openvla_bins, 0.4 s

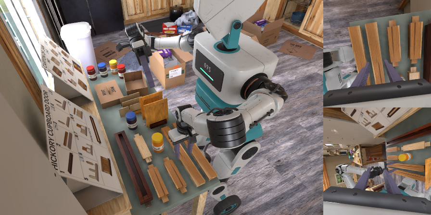R -45 -106 915, 31 92 -24, 6 23 97, 48. L 102 208 1013, 4 72 69, -90 32 -28, 54. Base. Camera 1705, -4 -72 -69

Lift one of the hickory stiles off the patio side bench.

128 128 128 128 128 128 95 129 147 146 128 127 128 108 128 128 128
